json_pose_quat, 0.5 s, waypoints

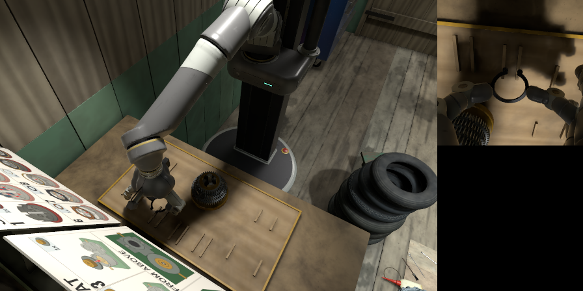R 727 10 73, 1 0 -100, 2 -100 0, 45, tips 0 -36 158, 30 101 174, 0 33 161, -30 101 173. Camera 1004 364 861, -55 -31 -77, -51 86 2
{"arm": {"position": [0.727, 0.010, 0.073], "rotation": [0.002, 1.000, 0.011, 0.004], "gripper": 0.045, "thumb": [0.000, -0.036, 0.158], "index": [0.030, 0.101, 0.174], "middle": [0.000, 0.033, 0.161], "ring": [-0.030, 0.101, 0.173]}}

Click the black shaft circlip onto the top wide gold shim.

{"arm": {"position": [0.611, 0.042, 0.134], "rotation": [0.000, 1.000, 0.026, 0.003], "gripper": 0.030, "thumb": [0.000, -0.023, 0.152], "index": [0.030, 0.096, 0.176], "middle": [0.000, 0.013, 0.152], "ring": [-0.030, 0.096, 0.176]}}
